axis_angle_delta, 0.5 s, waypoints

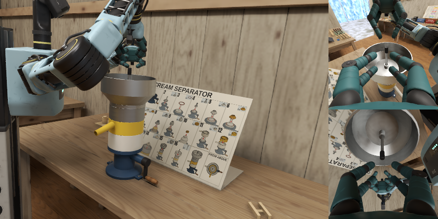R 354 -173 454, 11 56 -82, -98 21 1, 34, tips 19 -25 131, 19 25 131, -19 25 131, -19 -25 131. L 387 -69 426, -16 -95 -27, -98 18 -5, 25, tips 19 21 131, 19 -21 131, -19 -21 131, -19 21 131. Base. Camera 183 -1063 473, 33 92 -22, 94 -32 9

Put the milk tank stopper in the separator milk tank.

right position: -4.7 -12.8 -0.6; rotation: -0.56 -0.70 -0.44 0.4; gripper: 3.4; thumb: 0.0 0.0 0.0; index: 0.0 0.0 0.0; middle: 0.0 0.0 0.0; ring: 0.0 0.1 0.0
left position: 6.7 13.6 -4.0; rotation: 0.87 -0.15 0.47 39.0; gripper: 2.6; thumb: 0.0 0.0 0.0; index: 0.0 -0.1 0.0; middle: 0.0 -0.1 0.0; ring: 0.0 0.0 0.0
base: 0.0 0.0 0.0
